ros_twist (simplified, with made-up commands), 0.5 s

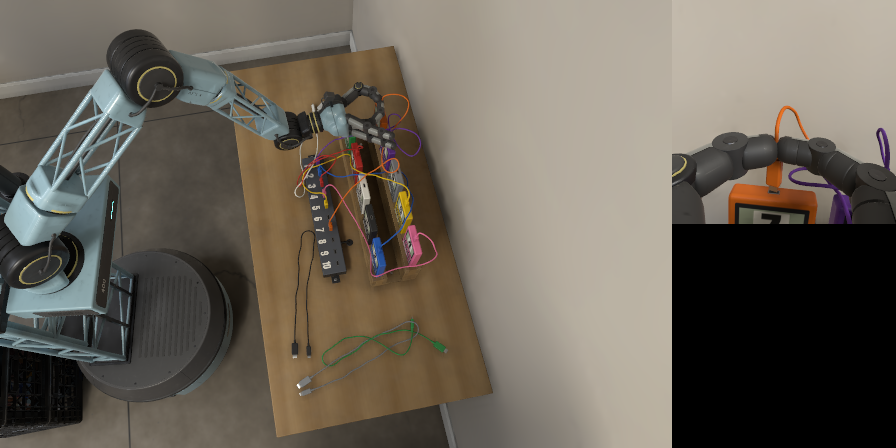R 907 404 277, 97 19 14, 18 -98 3, 0, tips 0 -17 158, 30 125 156, 0 3 160, -30 121 160. Base. Camera 737 -374 1420, 2 35 -94, 100 -6 0

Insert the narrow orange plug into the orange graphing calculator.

twist: {linear: {x: 0.010, y: 0.001, z: -0.013}, angular: {x: 0.00, y: 0.00, z: 0.00}}
gripper: {position: 0.000}
thumb: {thumb_x: 0.000, thumb_y: 0.000, thumb_z: 0.000}
index: {index_x: 0.000, index_y: 0.000, index_z: 0.000}
middle: {middle_x: 0.000, middle_y: 0.000, middle_z: 0.000}
ring: {ring_x: 0.000, ring_y: 0.000, ring_z: 0.000}
cmd_vel: {linear: {x: 0.000, y: 0.000}, angular: {z: 0.000}}
